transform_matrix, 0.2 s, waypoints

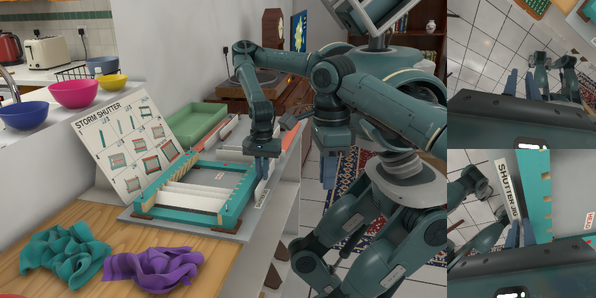R 316 -84 62, 0 0 -100, 91 -41 0, 10. L 255 330 253, 0 0 -100, -8 -100 0, 18. Base. Camera 490 992 616, -5 -92 -39, -100 7 -5
right matrix: 0.411 0.912 -0.001 0.316 0.912 -0.411 0.000 -0.084 0.000 -0.001 -1.000 0.062; gripper: 0.010
left matrix: 0.997 -0.076 -0.002 0.255 -0.076 -0.997 -0.003 0.330 -0.002 0.003 -1.000 0.253; gripper: 0.018
base: 0.000 0.000 0.000

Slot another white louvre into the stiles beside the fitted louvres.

right matrix: 0.411 0.912 0.000 0.316 0.912 -0.411 0.001 -0.084 0.001 -0.001 -1.000 0.050
left matrix: 0.997 -0.077 -0.002 0.255 -0.077 -0.997 -0.003 0.330 -0.002 0.003 -1.000 0.253
